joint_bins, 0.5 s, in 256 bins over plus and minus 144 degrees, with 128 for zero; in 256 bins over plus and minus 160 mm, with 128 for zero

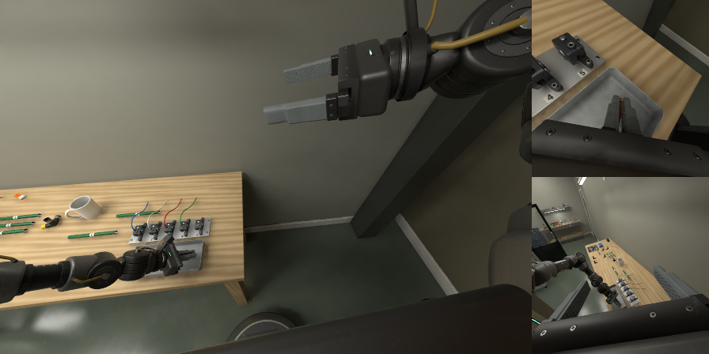R joints 105 49 -46 144 -57 0 -43, 387 -81 1526, 41 86 -29, 91 -41 7, 110. L joints 60 52 -123 98 4 -5 -122, 443 244 880, 33 -59 -74, -87 -49 0, 6. Torso joints 933. Base. Head -9 47. Camera 129 -13 1629, 68 -11 -73, -16 -99 0

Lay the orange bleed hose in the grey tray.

128 128 128 128 128 128 128 255 128 128 128 128 128 128 128 73 128 128 128 128 128 128
